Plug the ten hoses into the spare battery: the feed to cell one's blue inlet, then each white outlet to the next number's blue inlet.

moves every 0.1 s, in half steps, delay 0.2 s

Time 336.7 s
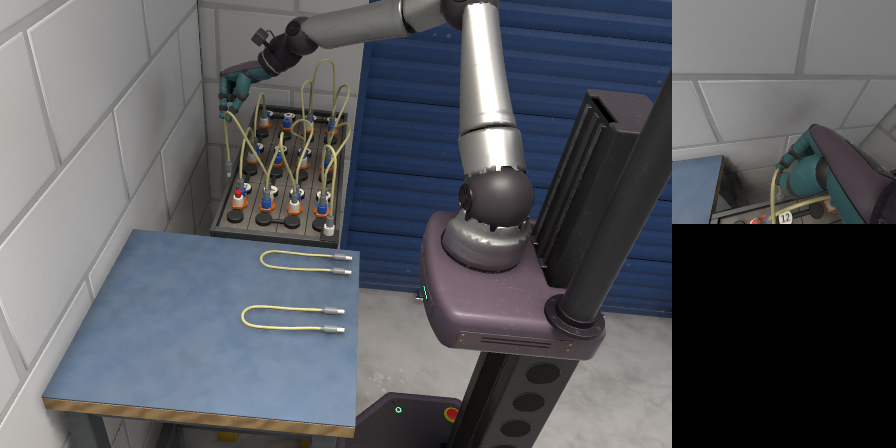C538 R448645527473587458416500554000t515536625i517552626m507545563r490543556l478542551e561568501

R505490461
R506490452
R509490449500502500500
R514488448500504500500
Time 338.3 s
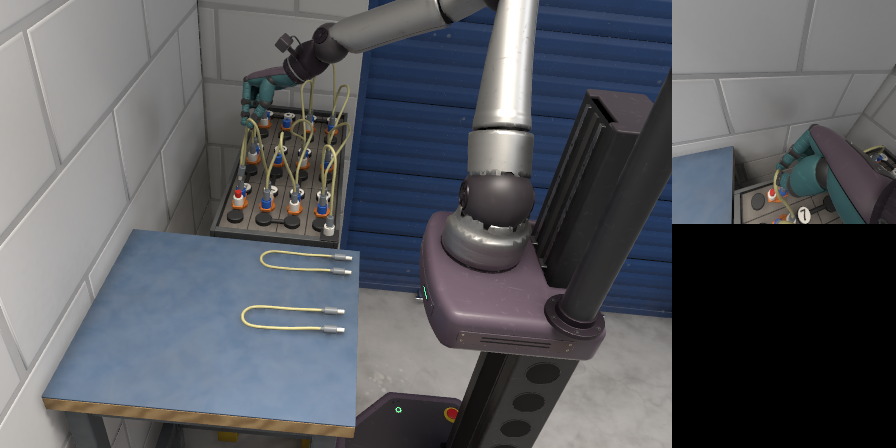C538 R462641515469587461422499562000t513536625i517552626m507545563r490543556l478542551e572556489

R511500546502516497500
R508504546502518497500
R506504542502516497500
R505504536502514497500
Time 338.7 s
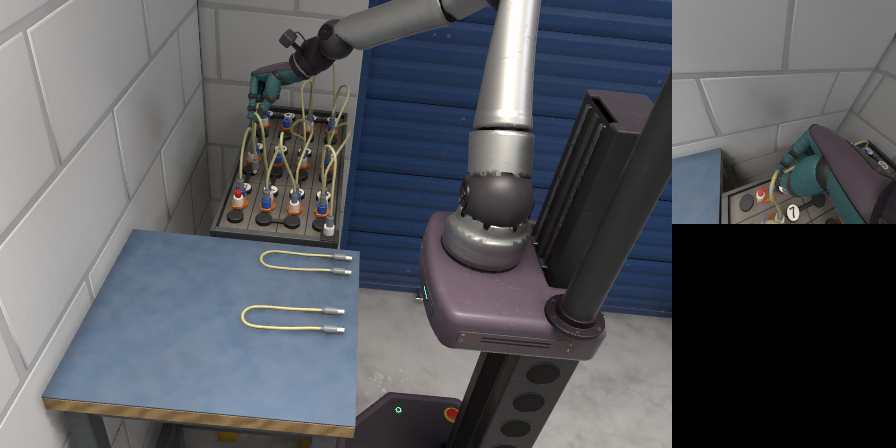C538 R464640521467587464426499567000t514536625i517552626m507545563r490543556l478542551e573555487

R505504524
R503504512501506498500
hold
hold
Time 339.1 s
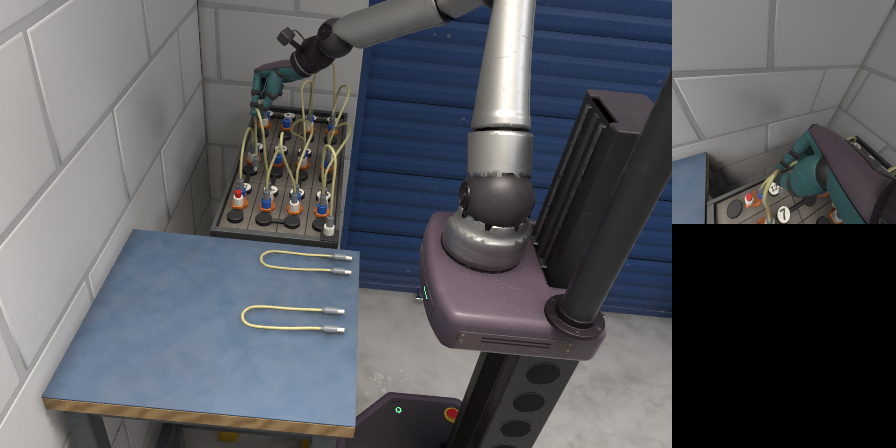C538 R464641527466588467431500572000t514536625i517552626m507545563r490543556l478542551e570554487

hold
hold
hold
hold
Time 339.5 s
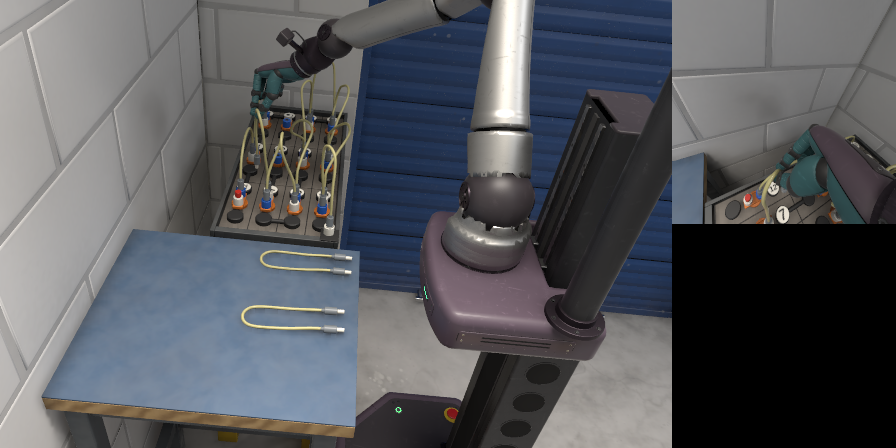C538 R464642527466588468432500573000t514536625i517552626m507545563r490543556l478542551e570554487

R505510494
R507522490
R508536486
R509544484
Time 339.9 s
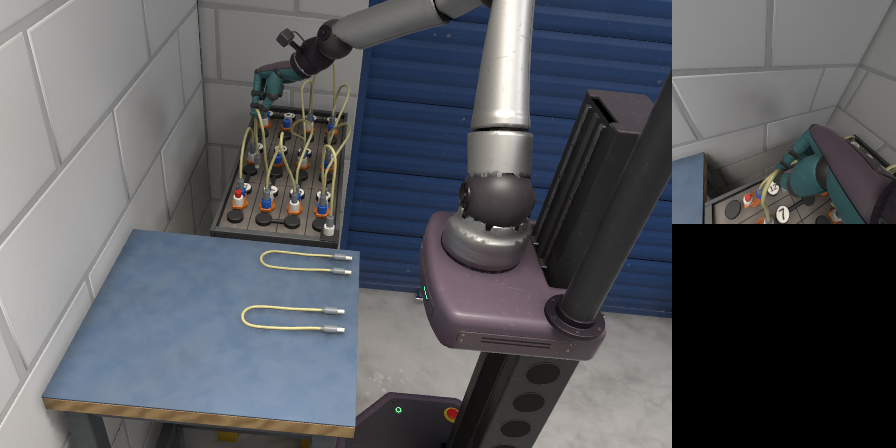C538 R465642527466588468432500573000t514536625i517552626m507545563r490543556l478542551e570554487

R508548486
R510548487
R507546490
R505540494
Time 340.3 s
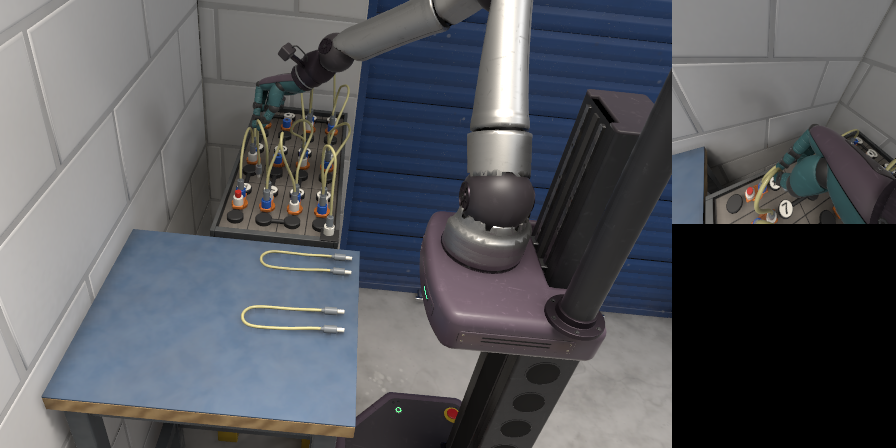C538 R466649525466588468432500573000t514536625i517552626m507545563r490543556l478542551e570556489

R504536495
R501530496
R502520497
hold
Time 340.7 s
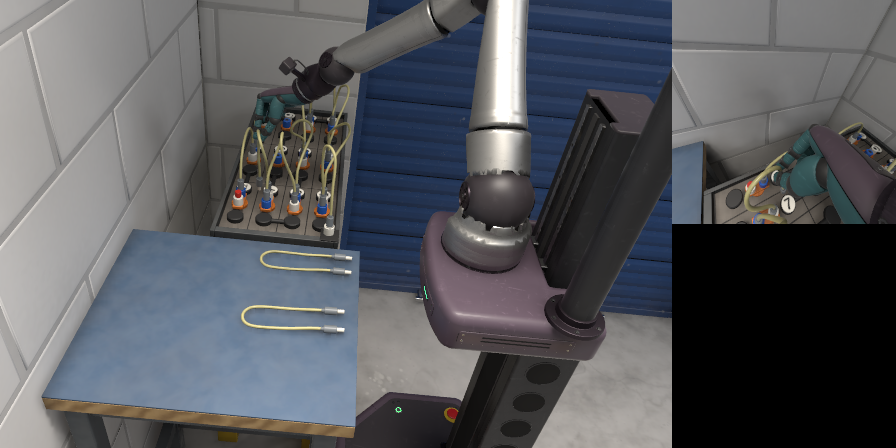C538 R466655524466588468432500573000t514536625i517552626m507545563r490543556l478542551e570559492

hold
hold
hold
Rt503519494i503484494
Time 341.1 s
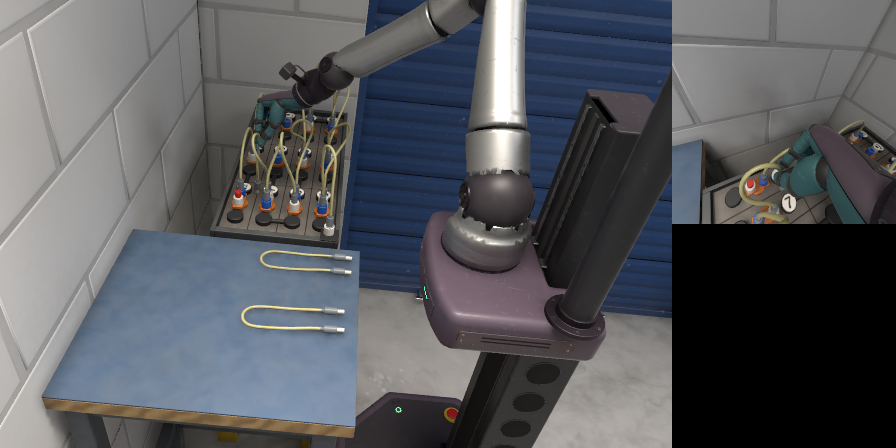C538 R466657524466588468432500573000t514537625i517552626m507545563r490543556l478542551e569560493

R501500498t502511496i501493497m500500503r500498502l500500502
Rt501499498i498506499m500498507r500498504l501499503
Rt498492499i494513499m500499507r500498509l500499506
Rt501490500i496513499m500500506l500499504
